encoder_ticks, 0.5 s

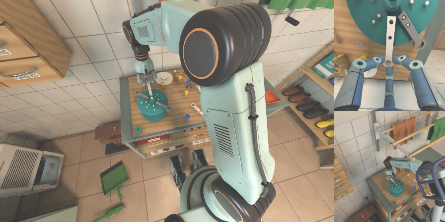R joints -21 24 77 -5 67 -42, 516 188 141, 0 -1 -100, 43 90 0, 19, tips 0 -20 147, 14 8 146, -14 8 146. Torso joints 124. Base. Camera 53 194 596, 48 -12 -87, -25 -97 0
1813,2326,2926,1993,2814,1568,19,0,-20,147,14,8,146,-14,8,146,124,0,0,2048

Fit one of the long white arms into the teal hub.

1813,2331,2936,1992,2798,1568,4,0,-9,142,4,-1,140,-3,2,140,124,0,0,2048
